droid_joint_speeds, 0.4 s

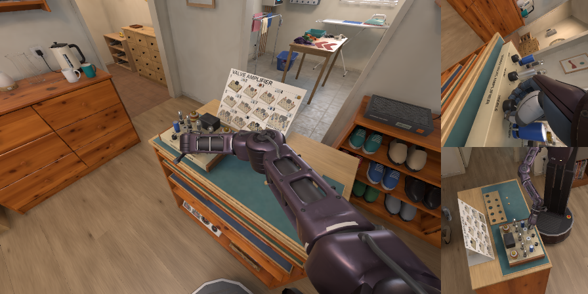R joints 77 8 -105 61 37 -55 54, 655 -10 77, 19 -33 -93, 94 33 7, 18, tips 12 23 104, 19 54 105, 6 53 105, -8 36 47, -18 35 43. Torso joints 758. Base. Head -11 46. Camera 130 -18 621, 68 -14 -72, -20 -98 0

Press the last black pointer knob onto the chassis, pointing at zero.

[-0.03, -0.03, 0.01, -0.06, -0.02, -0.03, 0.04, 0.99, 0.006, 0.043, -0.024, -0.001, -0.022, -0.009, -0.002, -0.024, -0.011, 0.000, 0.000, 0.000, 0.000, 0.000, 0.000, 0.000, 0.000, 0.000, 0.000, 0.00, 0.00]
